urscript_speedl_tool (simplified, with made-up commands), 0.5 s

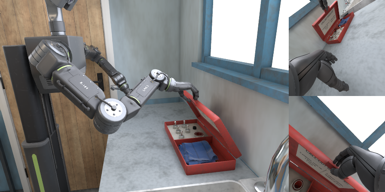R 206 275 846, 49 87 5, 86 -49 9, 13, tips 13 26 104, 17 52 106, 3 52 106, -10 53 102, -23 54 91. L -103 417 1200, 5 100 -3, -87 5 49, 72, tips 13 3 104, 17 -82 105, 4 -82 105, -10 -82 102, -24 -82 89. Base. Camera 514, -1 28 96, 100 5 0

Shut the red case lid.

right: speedl(in_tool([0.001, -0.054, 0.003, -0.25, 0.00, 0.00]), a=5)
right: rq_move(218)
right: set_thumb([0.000, 0.000, 0.002])
right: set_index([0.000, 0.000, 0.000])
right: set_middle([0.000, 0.000, 0.000])
right: set_ring([0.000, 0.000, 0.000])
right: set_little([0.000, 0.000, 0.000])
left: speedl(in_tool([0.000, 0.000, 0.000, 0.00, 0.00, 0.00]), a=5)
left: rq_move(26)
left: set_thumb([0.000, 0.000, 0.000])
left: set_index([0.000, 0.000, 0.000])
left: set_middle([0.000, 0.000, 0.000])
left: set_ring([0.000, 0.000, 0.000])
left: set_little([0.000, 0.000, 0.000])
set_base([0.000, 0.000, 0.000])
